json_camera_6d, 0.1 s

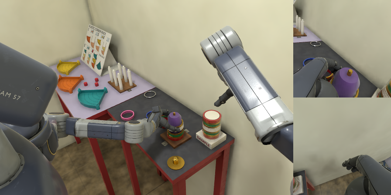R 260 26 628, -4 59 81, 98 17 -8, 96, tips 15 -12 123, 21 106 124, 4 106 125, -13 107 122, -28 104 102. L 118 107 954, 84 32 43, 17 60 -78, 67, tips 15 -6 124, 24 -86 125, 6 -88 125, -10 -41 64, -21 -40 58. Base. Camera 718, -12 -83 -55
{"right": {"position": [0.260, 0.026, 0.628], "rotation": [0.184, -0.788, 0.588, 0.982, 0.171, -0.077], "gripper": 0.096, "thumb": [0.015, -0.012, 0.123], "index": [0.021, 0.106, 0.124], "middle": [0.004, 0.106, 0.125], "ring": [-0.013, 0.107, 0.122], "little": [-0.028, 0.104, 0.102]}, "left": {"position": [0.118, 0.107, 0.954], "rotation": [0.507, -0.736, -0.449, 0.175, 0.598, -0.782], "gripper": 0.067, "thumb": [0.015, -0.006, 0.124], "index": [0.024, -0.086, 0.125], "middle": [0.006, -0.088, 0.125], "ring": [-0.010, -0.041, 0.064], "little": [-0.021, -0.040, 0.058]}, "base": [0.000, 0.000, 0.000]}

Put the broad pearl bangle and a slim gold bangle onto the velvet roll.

{"right": {"position": [0.259, 0.026, 0.628], "rotation": [0.184, -0.788, 0.587, 0.982, 0.172, -0.077], "gripper": 0.096, "thumb": [0.015, -0.012, 0.123], "index": [0.021, 0.106, 0.124], "middle": [0.004, 0.106, 0.125], "ring": [-0.013, 0.107, 0.122], "little": [-0.028, 0.104, 0.102]}, "left": {"position": [0.118, 0.113, 0.959], "rotation": [0.508, -0.736, -0.449, 0.175, 0.598, -0.782], "gripper": 0.065, "thumb": [0.016, -0.006, 0.124], "index": [0.024, -0.085, 0.125], "middle": [0.006, -0.087, 0.125], "ring": [-0.010, -0.041, 0.064], "little": [-0.021, -0.040, 0.058]}, "base": [0.000, 0.000, 0.000]}
